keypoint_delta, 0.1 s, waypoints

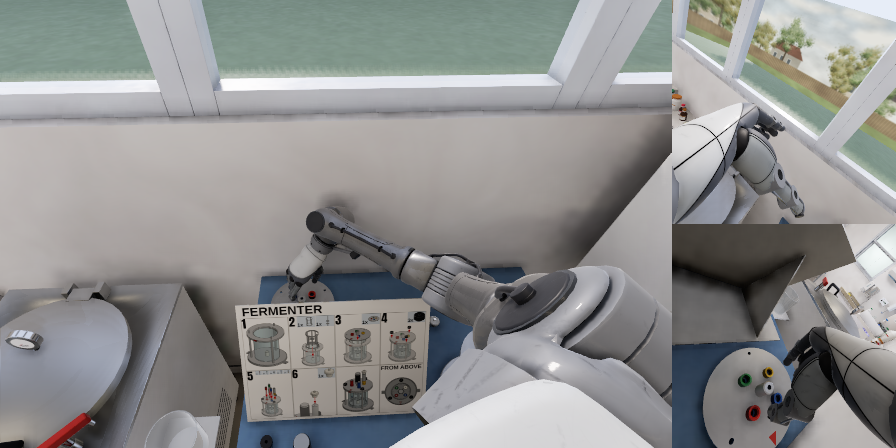R -87 770 529, -11 99 10, -73 -1 -69, 44, tips 12 9 134, 16 92 135, 7 47 81, -11 43 71. L -405 113 203, 51 45 74, 80 7 -60, 104, tips 9 10 133, 25 -112 135, 6 -113 135, -11 -113 131. Base. Head -38 44. Camera 1624, 0 70 72, 100 0 0

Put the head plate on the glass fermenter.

R494511497498498512493500504t500500500i500500500m500500499r500500500 L500500500500500501500500501 B500500500 E501500
